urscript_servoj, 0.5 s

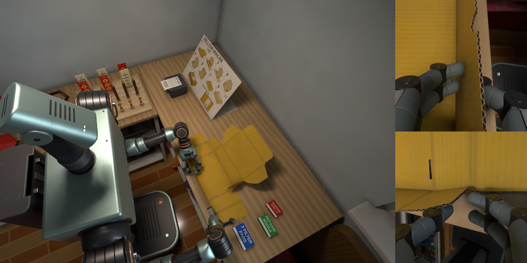R joints -8 10 115 40 -93 92, 404 -155 38, 16 51 -84, 18 -86 -48, 16, tips 0 -18 146, 12 16 147, -12 16 147. L joints -10 -2 111 40 -94 11, 378 75 26, 8 -66 -74, -99 -11 -1, 0, tips 0 8 144, 12 -4 144, -12 -8 145. Torso joints 737. Base. Camera 248 -276 1082, 18 47 -86, 96 -29 4
servoj([-0.1321, 0.1740, 2.0105, 0.7031, -1.6312, 1.6051]) # right
rq_move(222) # right
set_thumb([0.000, -0.018, 0.146]) # right
set_index([0.012, 0.016, 0.147]) # right
set_middle([-0.012, 0.016, 0.147]) # right
servoj([-0.1731, -0.0323, 1.9450, 0.6964, -1.6450, 0.1990]) # left
rq_move(255) # left
set_thumb([0.000, 0.008, 0.144]) # left
set_index([0.012, -0.004, 0.144]) # left
set_middle([-0.012, -0.008, 0.145]) # left
set_torso([0.737])
set_base([0.000, 0.000, 0.0000])

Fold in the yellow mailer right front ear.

servoj([0.0905, 0.0256, 1.7456, 0.6877, -1.7113, 1.3967]) # right
rq_move(224) # right
set_thumb([0.000, -0.017, 0.145]) # right
servoj([-0.1719, -0.0326, 1.9227, 0.6874, -1.6411, 0.1933]) # left
set_thumb([0.000, -0.010, 0.134]) # left
set_index([0.012, 0.007, 0.139]) # left
set_middle([-0.012, 0.006, 0.139]) # left
set_base([0.000, 0.000, -0.0001])
